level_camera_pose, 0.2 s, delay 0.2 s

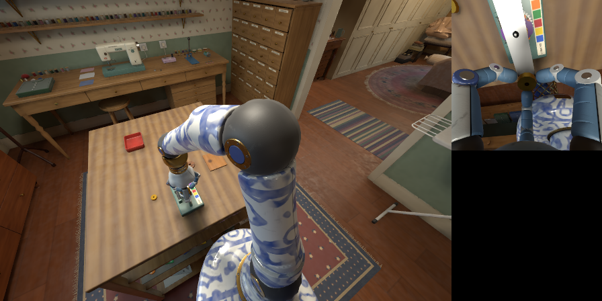R -150 584 345, 1 100 0, 98 -1 -21, 31, tips 0 -24 132, 20 12 132, -20 12 132. Base. Camera 720, 0 72 70, 100 0 0
R463646336501600500598499479031t500500500i500500500m500500500 B500500500

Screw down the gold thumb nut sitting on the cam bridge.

R463646336501600500573499569031
